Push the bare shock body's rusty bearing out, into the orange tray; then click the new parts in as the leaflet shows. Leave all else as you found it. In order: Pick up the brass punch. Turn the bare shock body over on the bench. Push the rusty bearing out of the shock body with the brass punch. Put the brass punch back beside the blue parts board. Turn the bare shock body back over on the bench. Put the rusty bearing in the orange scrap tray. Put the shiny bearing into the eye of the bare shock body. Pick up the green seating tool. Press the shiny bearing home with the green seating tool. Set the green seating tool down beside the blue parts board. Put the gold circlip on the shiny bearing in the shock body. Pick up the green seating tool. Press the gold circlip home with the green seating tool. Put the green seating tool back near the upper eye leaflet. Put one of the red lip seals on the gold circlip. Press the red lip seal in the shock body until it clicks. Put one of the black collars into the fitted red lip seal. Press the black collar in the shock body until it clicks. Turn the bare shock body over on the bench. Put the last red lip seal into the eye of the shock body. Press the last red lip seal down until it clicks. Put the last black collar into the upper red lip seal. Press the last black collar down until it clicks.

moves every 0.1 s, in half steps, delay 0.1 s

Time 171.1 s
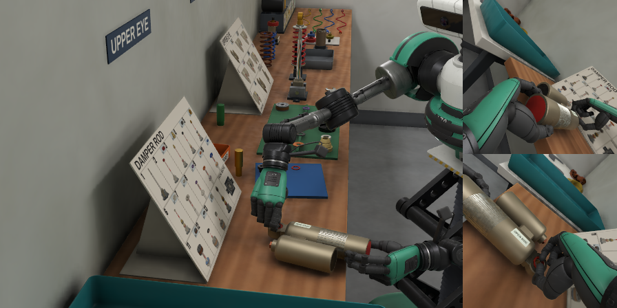C523 R523687565499600499477498403000t518537603i519558604m506543572r490540564l479539558e569648660 L565690543410504543543500590049t516488625i524424625m508426625r490457556l478458551e700687563

hold
Rm500500497r500500497l501501498
hold
R495532509t500498502i499501503m500500498
R497526508t500493504i499506504m500500502r500500502l500499502
R497514508t500488504i498511504m500499504r500499503l500500502e495498507
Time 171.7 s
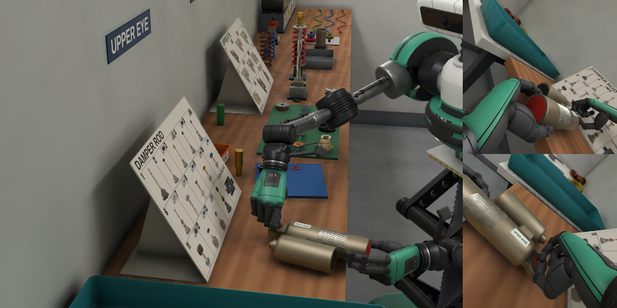C523 R522687565499600499477499403000t517538602i519557603m507543567r490540560l479540554e569648660 L565690543410504543543500590049t516488625i524424625m508426625r490457556l478458551e700687563

R497496506t500487505i498513505m500498504r500500505l500500505
R498476502t499486505i497514505m500499503l500500503
R499456496t500489503i498512504m500501503r500501503
R501442494t499496500i499503501l500500501
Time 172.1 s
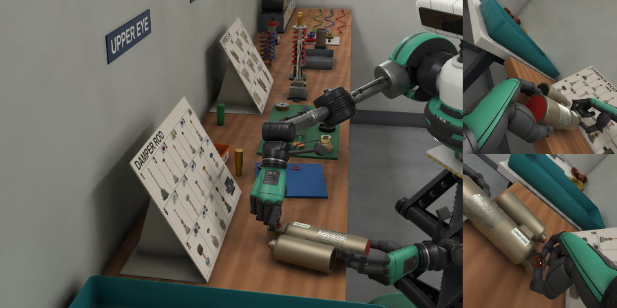C523 R522684566500600501477501403016t517525607i517570608m507542572r490540565l479539559e568645660 L564690543410504543543500590049t516488625i524424625m508426625r490457556l478458551e700687563

R501446496t500501499i500499499
R502460498i501497499
R502472498
R502484500
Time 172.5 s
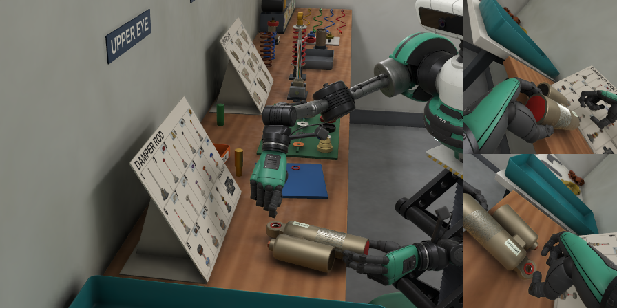C523 R522675565500600501477501403018t517524606i517570608m507543574r490541566l479539559e567641659 L564690543410504543543500590049t516488625i524424625m508426625r490457556l478458551e700687563

Ri500499500
hold
hold
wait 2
Rt501498504i499504506
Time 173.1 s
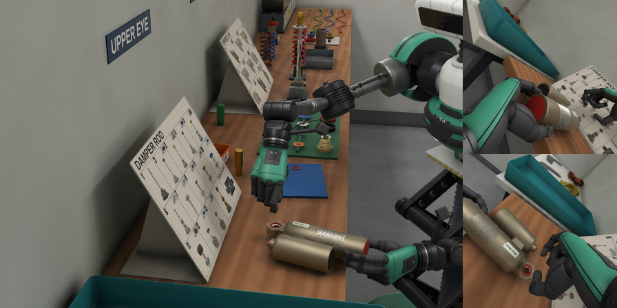C523 R523673565500600501477501403017t517524606i517569608m507543574r490541566l479539559e567641659 L564690543410504543543500590049t516488625i524424625m508426625r490457556l478458551e700687563

Rt501489514i498515515
Rt502476517i498528516
Rt497468511i499530508
Rt498475503
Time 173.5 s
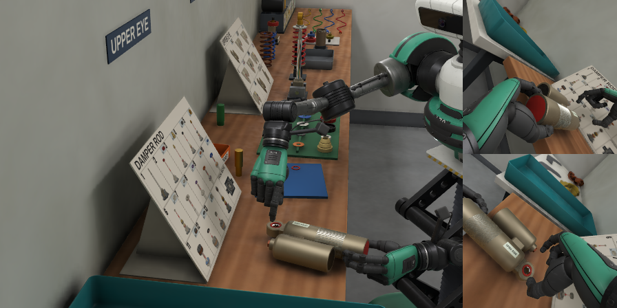C523 R523673565500600501477501403046t519507622i515593625m507543574r490541566l479539559e567641659 L564690543410504543543500590049t516488625i524424625m508426625r490457556l478458551e700687563

Rt498487500
Rt499495499
hold
hold
R502500512t499508502i500498501
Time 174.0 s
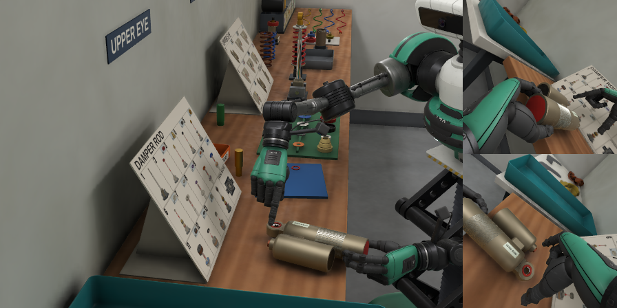C523 R523673565500600501477501403072t515488623i515606624m507543574r490541566l479539559e567641659 L564690543410504543543500590049t516488625i524424625m508426625r490457556l478458551e700687563

R501500526t499514502i500492502
R505502554500498500500t500516501i500489501
R508502576500496500500t500512500i500489500
R508502598500496498500t500509499i500493499e484532599 Li497523494m498518494
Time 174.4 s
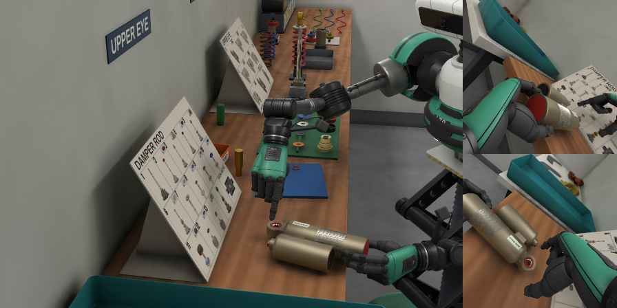C523 R523674574499600501478500402049t515504625i515593626m507543574r490541566l479539559e565646669 L564690543410504543543500590049t516488625i524424625m508426625r490457556l478458551e700687562

R509502606500496498500t500511500i500491500e491528606
R510502612500496498500t500514500i500488500e498524607
R512502611500494498500t500512500i500488500
R510502612500494498500t500509500i500489500
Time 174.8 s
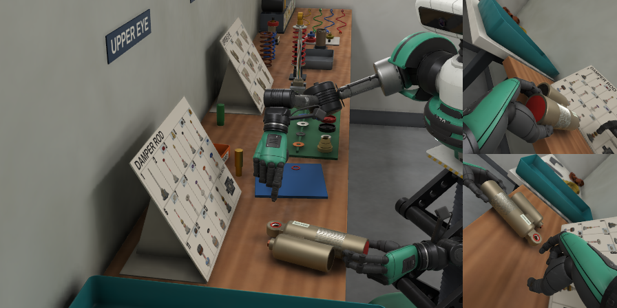C523 R525674596500600500481500402028t515518624i515580625m507543574r490541566l479539559e564651691 L564690544410504543543500590049t515488625i524424625m506426625r490457556l478458551e700687563

R510502612500494498500t500497500i500496500
R510504612502494498500t501502499i501495499m500500499r500500499l500500499
R510504614t500499500i500497500m500501500r499500500l500499500
R510502612502496500500t500504500i500495500
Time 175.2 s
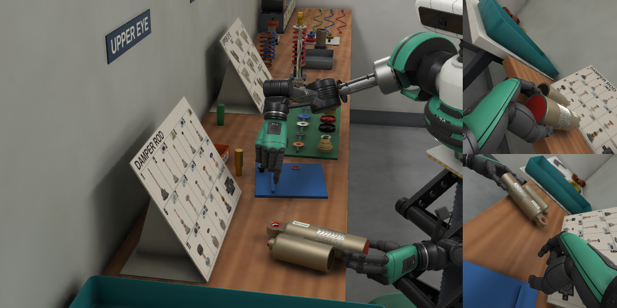C523 R527675618500600500484500401022t515521624i515573625m507543573r490540566l479539559e568654710 L564690544410504543544500590049t515488625i524424625m506426625r490457556l478458551e700687562

R510502612500494500500t500500501i499500500m500500501l500500501
R510502612500494498500t500506499i500495499m500500499r500500499l500501499
R510502612500494498500t500502500i500499500m500500501r501500500l501500500e546476591
R510504610t500503500i500497500m499500500
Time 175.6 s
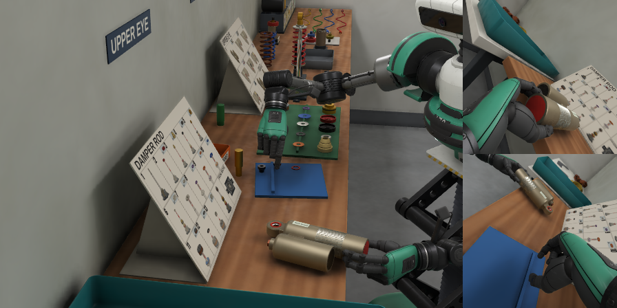C523 R529675640500600500488500401017t515524624i515569625m507544574r490540565l478539559e576651729 L564690544410504544544500590049t515488625i524424625m506426625r490457556l478458551e699687562

R511506605502496498500t500506499i501494499m500500498r500500498l501500498
R509510586502496498500t500499500i500500501m500500501r500500501l500500501
R506516564502496500500t500498500i500502500m500500501r500500501l500500501
R503518536
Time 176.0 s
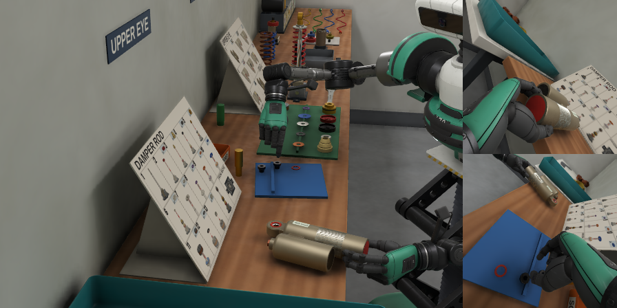C523 R531677658500600500491500400016t515525624i515569626m506543574r490540566l479539559e585646742 L564690544410504544544500590049t515488625i524424625m506426625r490457556l478458551e699687562

R502516516
hold
R500502500
hold
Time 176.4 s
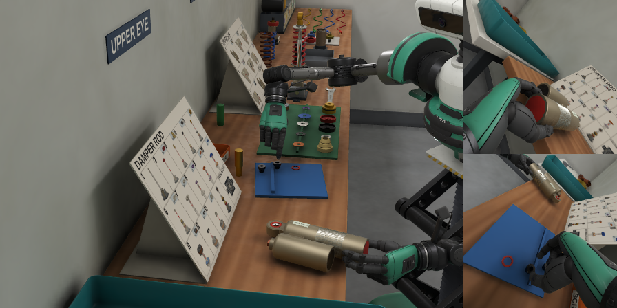C523 R531679660500600500491500400018t515524624i515570625m506544574r490540566l479539560e587645743 L564690544410504544544500590049t515488625i524424625m506426625r490457556l478458551e700687562

hold
R498506500
R498512500
R498522500
R498528500498500500500
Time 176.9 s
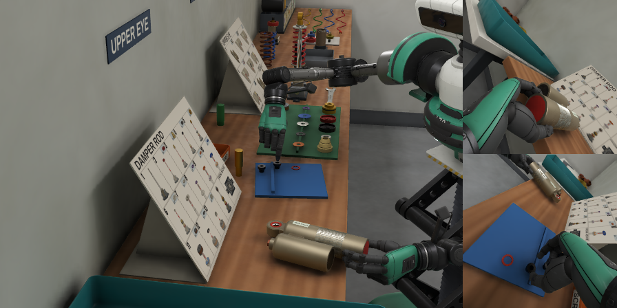C523 R531682660500600500491500400018t515524624i515570625m506544574r490540566l479539560e587646743 L564690544410504544544500590049t515488625i524424625m506426625r490457556l478458551e699687562

R498530500
R498526500
R500520500
R500512500
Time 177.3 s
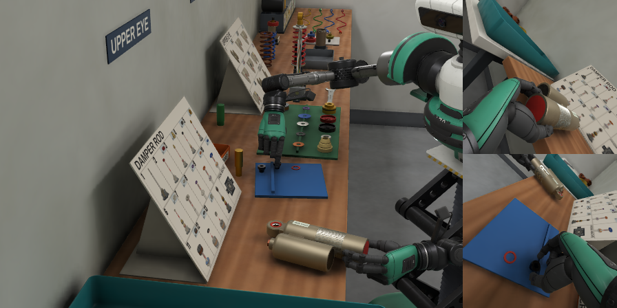C523 R531687660500600500491500400018t515524624i515570625m506544574r490540566l479539560e588647743 L564690544410504544544500590049t515488625i524424625m506426625r490457556l478458551e700687562

hold
Lt502456487m500518494
Rt500502500i500499500
Rt500508500i500494500
Rt500505500
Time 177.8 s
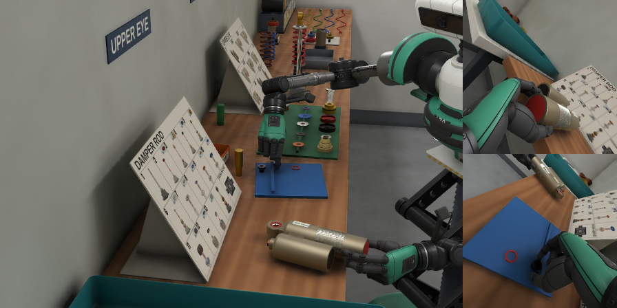C523 R530688660500600500491500400016t515525624i515569625m506544574r490540566l479539560e588647743 L564690544410504544544500590049t515488625i524424625m507426625r490457556l478458551e699687562

Rt500504499i500497499m500500499r500500499l500500499
Rt500501500i499500500m500500501r499500500l500501500
Rm500500501
Rt500503500i500497500m500500499
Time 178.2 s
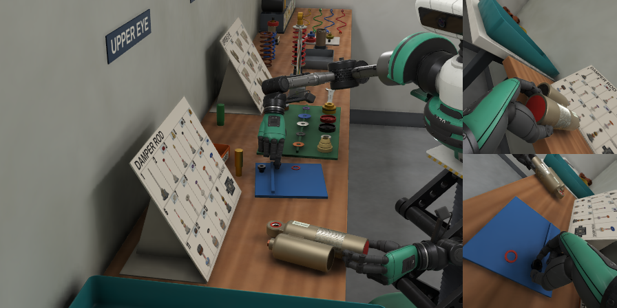C523 R530688660500600500491500400010t515529624i515566625m506543574r490540566l479539559e588647743 L564690544410504543544500590049t515488625i524424625m507426625r490457556l478458551e699687562

Rt501509498i502490498m500500497r500500497l500500498
Rt501513496i502486496m500500497
Rm500500497l501500497
Rt501513496m500500497r500500497l501501498
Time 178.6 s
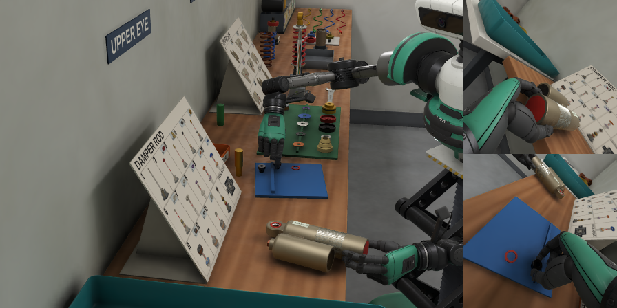C523 R530688660500600500491500400007t516532624i515564625m506543571r490540563l479540557e588647743 L564690543410504543543500590049t515488625i524424625m507426625r490457556l478458551e699687562

Rm500500497l501501498
Rm500500497r500500497l500500498
Rm500500497r500500497l500500498
R500496500
R500490500m500500497r500501497l500501498
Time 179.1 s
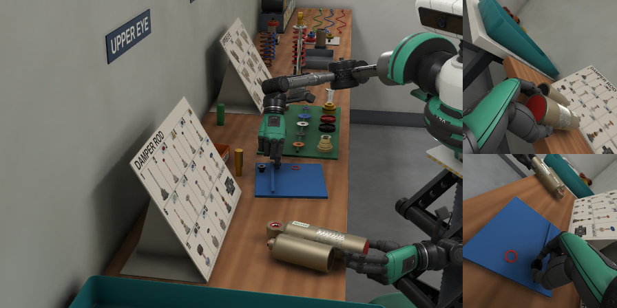C523 R530688660500600500491500400007t516532624i515564625m507544567r490540560l478540554e588647743 L564690543410504543543500590049t515488625i524424625m507426625r490457556l478458551e699687563

R499482494
R498472486
R498466466m500501498r500501498l500501498
R495464444
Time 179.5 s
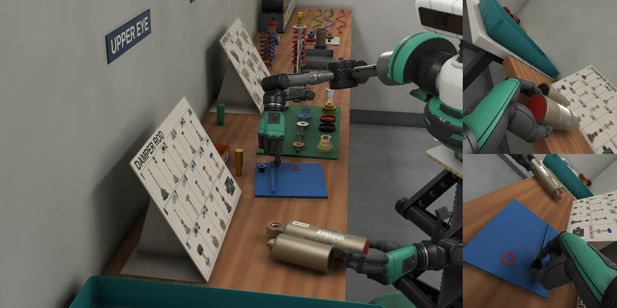C523 R530684658500600500491500400007t516532624i515564625m507544565r490541557l478541552e586648741 L564690543410504543543500590049t515488625i524424625m507426625r490457556l478458551e699687563

R492468420
R490474403500502500500r500502499
R490480390
R490484388500502500500
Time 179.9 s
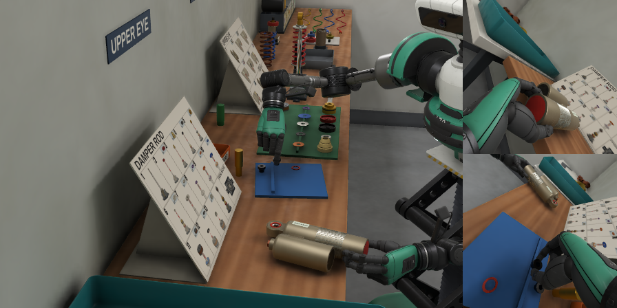C523 R529678645500600500491500400007t516532624i515564625m507545563r490542556l478542551e578652732 L564690543410504543543500590049t515488625i524424625m507426625r490457556l478458551e699687563

R490488388
R490492388500502500500e458500411
R492494386e464494408
R492496386
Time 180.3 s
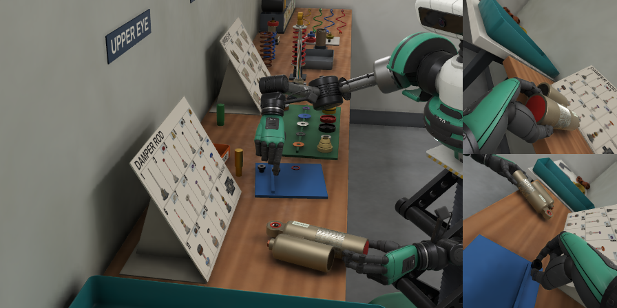C523 R527676622501600500490500401007t516532624i515564625m507545563r490543555l478542551e569654713 L564690543410504543543500590049t515488625i524424625m507426625r490457556l478458551e699687563

R490496386498502502500
R490496388
R490494388
R490494388500502500500
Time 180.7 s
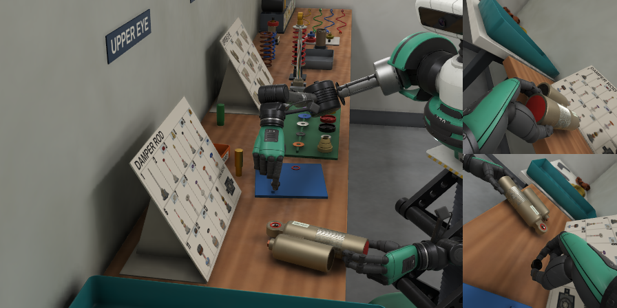C523 R525675597501600500488500401007t516532624i515564625m507545563r490543555l478542551e563651688 L564690543410504543543500590049t515488625i524424625m507426625r490457556l478458551e699687563

R490494390
R490494392498502502500
R492498404498502502500
R492504424
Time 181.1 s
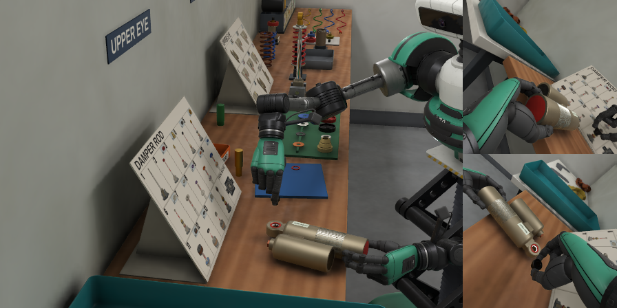C523 R523674578501600500488501401007t516532624i515564625m507545563r490543555l478542551e564646671 L564690543410504543543500590049t515488625i524424625m507426625r490457556l478458551e699687563

R494508450
R495510474
R497508490
hold
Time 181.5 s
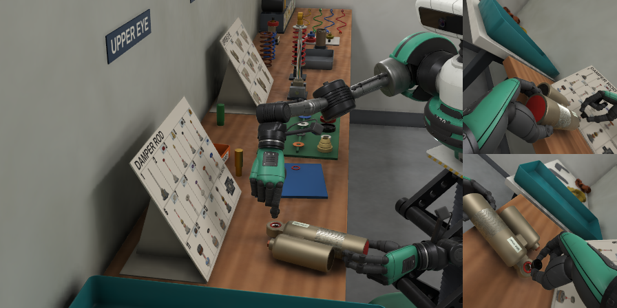C523 R522675566501600500487500401007t516532624i515564625m507545563r490543555l478542551e568641658 L564690543410504543543500590049t515488625i524424625m507426625r490457556l478458551e699687563

hold
hold
R500502502
R502506502
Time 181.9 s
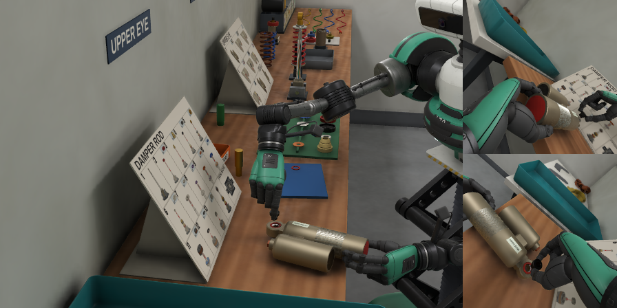C523 R522676566500600500487500401007t516532624i515564625m507545563r490543555l478542551e568641658 L564690543410504543543500590049t515488625i524424625m507426625r490457556l478458551e699687563

R504512503
R504516503
R502518504
R502516502
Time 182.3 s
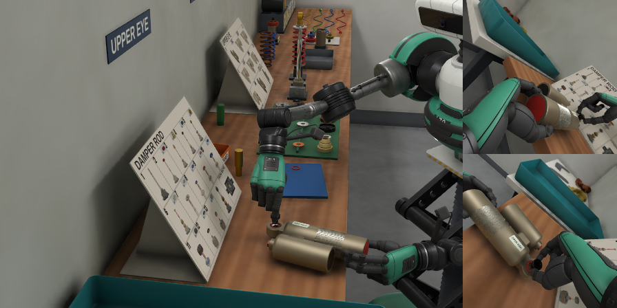C523 R522679566500600500487500401007t516532624i515564625m507545563r490543555l478542551e568643660 L564690543410504543543500590049t515488625i524424625m507426625r490457556l478458551e699687563

R502514500
R502512500
R500508500
R500506500
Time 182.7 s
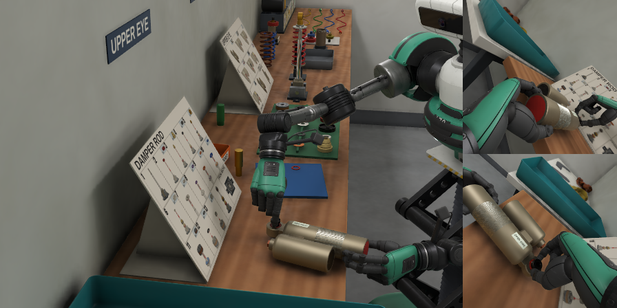C523 R523681566500600500487500401007t516532624i515564625m507545563r490543555l478542551e568645660 L564690543410504543543500590049t515488625i524424625m507426625r490457556l478458551e699687563

hold
hold
Rt501509498i502490498
Rt500503499i500497499
Rt500499500i500501500
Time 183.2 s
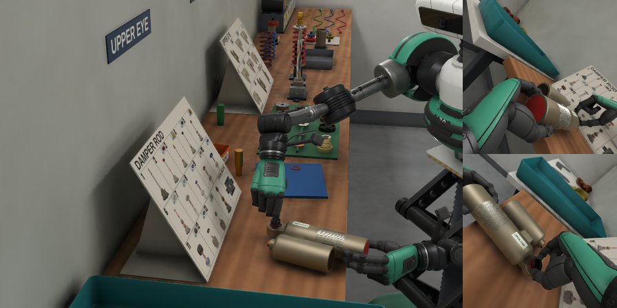C523 R523681566500600500487500401008t516532624i515564625m507545563r490543555l478542551e568645660 L564690543410504543543500590049t515488625i524424625m507426625r490457556l478458551e699687563

Rt500499500i500501500
Rt500498500i500502500
Rt500498500i500502500
Ri500503500
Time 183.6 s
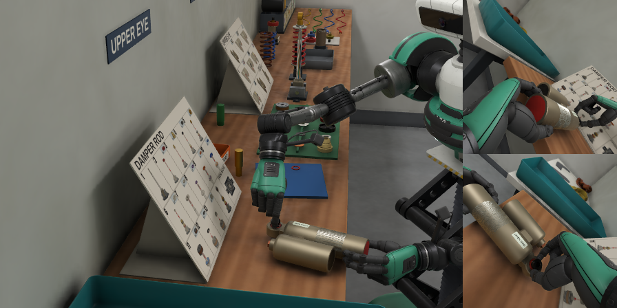C523 R523681566500600499487500401011t515529624i515565625m507545563r490543555l478542551e568645660 L564690543410504543543500590049t515488625i524424625m507426625r490457556l478458551e699687563

hold
hold
R500498500
R500492500
R501486504i499502501
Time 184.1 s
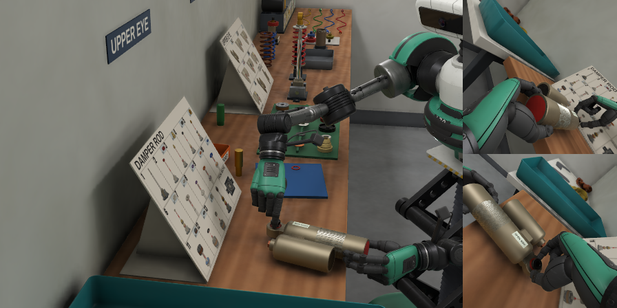C523 R522681566500600500487500401013t515528624i515568625m507545563r490543555l478542551e568645660 L564690543410504543543500590049t515488625i524424625m507426625r490457556l478458551e700687563

R501482508t500499500i500500501m500500502r500499501l500499501
R502486516t500498500m500499506r500499502l501498504
R505492522t500497501m500500506r500498506l500499503
R505496522m500500503r500499504l501498505e492504529
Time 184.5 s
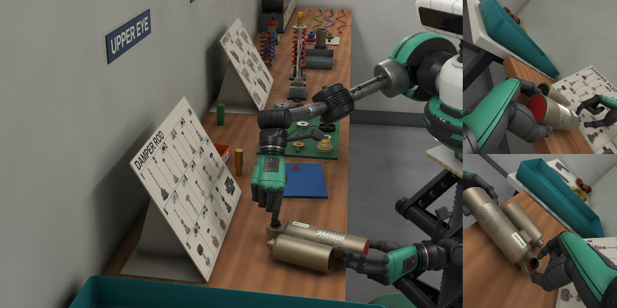C523 R523679568500600500487500401014t515528624i515568626m507544565r490543557l478541552e567644662 L564690543410504543543500590049t515488625i524424625m507426625r490457556l478458551e699687563

R504496514t500498500m500500502r500498506l500500503
R501496506m500500502r500499505l500500503
Rr500499504l500500502
Rm500500502
